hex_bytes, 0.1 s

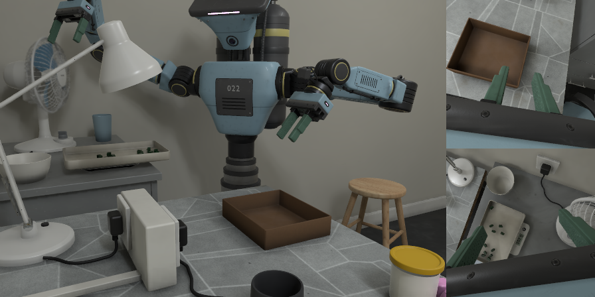R -489 -79 1207, -25 88 -41, -86 0 51, 110. L 163 171 935, -58 74 -33, -49 1 87, 36. Camera 1084, 0 22 98, 100 0 0

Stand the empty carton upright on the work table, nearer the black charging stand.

done
